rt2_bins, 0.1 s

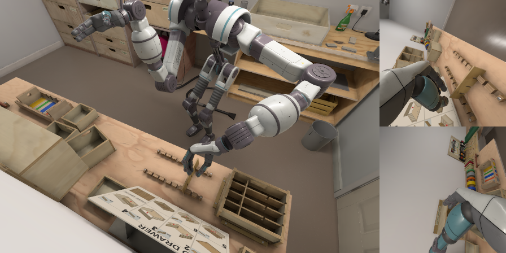R 731 -37 538, 72 69 8, 67 -67 -32, 119, tips 21 -14 152, 30 130 154, 6 130 155. L 716 543 138, 54 19 -82, -34 94 -1, 14, tips 21 -40 153, 30 -75 155, 6 -75 154. Base. Camera 982 757 849, -46 -44 -77, -71 70 3

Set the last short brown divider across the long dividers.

0 128 128 128 128 128 128 0 128 128 128 128 128 128 128 128 128 130 123 120 128 128 128 225 128 128 128 128 128 128 128 128 128 128 128 128
